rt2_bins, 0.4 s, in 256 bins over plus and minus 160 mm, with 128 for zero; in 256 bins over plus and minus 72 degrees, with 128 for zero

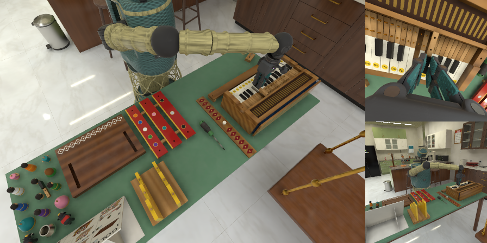R 667 391 167, 2 -6 -100, 19 -98 6, 12. Base. Camera 1082 -238 890, -45 20 -87, 42 91 -1

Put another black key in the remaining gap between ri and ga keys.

0 128 128 121 128 128 128 239 128 128 128
